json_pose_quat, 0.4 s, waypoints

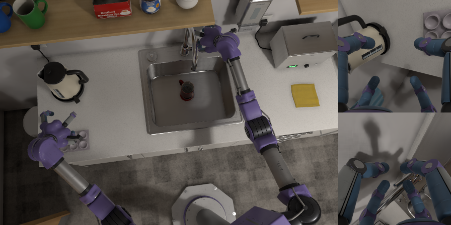R 928 -474 1070, 66 -6 -75, -47 75 -47, 44, tips 0 -29 179, 28 0 178, 4 34 181, -28 0 179. L 898 360 1115, 50 -22 -84, -86 -20 -46, 107, tips 0 63 178, 64 0 179, 0 -64 178, -64 0 179. Camera 420 97 2381, 19 -14 -97, -55 -83 1
{"right": {"position": [0.928, -0.474, 1.070], "rotation": [0.318, -0.319, 0.880, -0.149], "gripper": 0.044, "thumb": [0.000, -0.029, 0.179], "index": [0.028, 0.000, 0.178], "middle": [0.004, 0.034, 0.181], "ring": [-0.028, 0.000, 0.179]}, "left": {"position": [0.898, 0.360, 1.115], "rotation": [0.082, -0.725, 0.627, -0.273], "gripper": 0.107, "thumb": [0.000, 0.063, 0.178], "index": [0.064, 0.000, 0.179], "middle": [0.000, -0.064, 0.178], "ring": [-0.064, 0.000, 0.179]}}

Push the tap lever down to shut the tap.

{"right": {"position": [0.911, -0.467, 1.078], "rotation": [0.325, -0.314, 0.879, -0.154], "gripper": 0.042, "thumb": [0.000, -0.041, 0.179], "index": [0.041, 0.000, 0.178], "middle": [-0.010, 0.028, 0.174], "ring": [-0.040, 0.000, 0.179]}, "left": {"position": [0.899, 0.360, 1.114], "index": [0.063, 0.001, 0.179], "middle": [-0.001, -0.064, 0.179], "ring": [-0.064, 0.001, 0.179]}}
